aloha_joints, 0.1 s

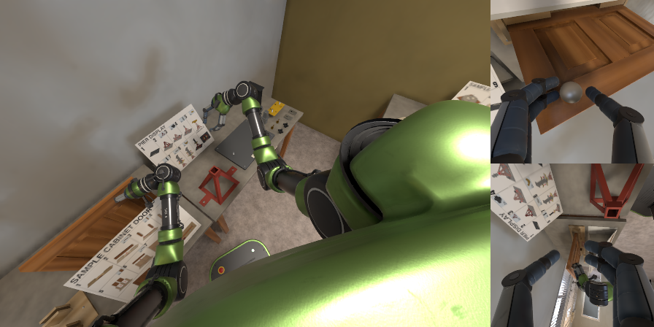R joints 11 30 88 54 -79 167, 676 -161 372, -1 63 -77, -91 -33 -27, 36, tips 0 -27 146, 12 26 146, -12 26 147. L joints -19 8 98 -83 -107 -71, 551 273 286, 39 63 -68, -35 78 52, 38, tips 0 29 146, 12 -27 147, -12 -26 147. Torso joints 730. Base. Camera 95 -34 960, 45 -25 -86, -48 -88 0
[-0.337, 0.140, 1.703, -1.455, -1.870, -1.234, 0.30, 0.000, 0.029, 0.146, 0.012, -0.027, 0.147, -0.012, -0.026, 0.147, 0.195, 0.517, 1.532, 0.948, -1.379, 2.907, 0.29, 0.000, -0.027, 0.146, 0.012, 0.026, 0.146, -0.012, 0.026, 0.147, 0.730, 0.000, 0.000, 0.000]

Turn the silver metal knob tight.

[-0.207, 0.063, 1.964, -1.042, -1.839, -1.114, 0.31, 0.000, 0.029, 0.146, 0.012, -0.028, 0.147, -0.012, -0.027, 0.147, 0.194, 0.517, 1.531, 0.947, -1.379, 2.907, 0.28, 0.000, -0.027, 0.146, 0.012, 0.026, 0.146, -0.012, 0.026, 0.147, 0.730, 0.000, 0.000, 0.000]
